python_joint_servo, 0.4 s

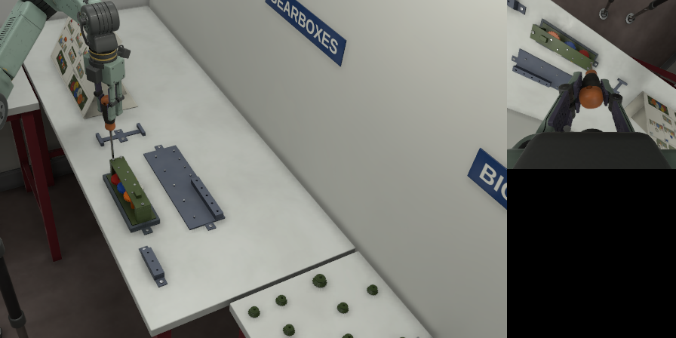R joints -24 116 58 121 -129 -101 64, 441 -237 1049, 0 0 -100, -13 99 0, 31. Torso joints 614. Base. Camera -321 -1193 1921, 63 41 -66, 61 -79 9
arm.servo_j([-0.422, 2.016, 1.004, 2.119, -2.256, -1.763, 1.111])
arm.gripper.move(0.031)
torso.move(0.614)
base.move(0.000, 0.000, 0.000)

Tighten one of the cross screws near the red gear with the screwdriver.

arm.servo_j([-0.426, 2.022, 1.006, 2.118, -2.259, -1.756, 0.280])
arm.gripper.move(0.002)
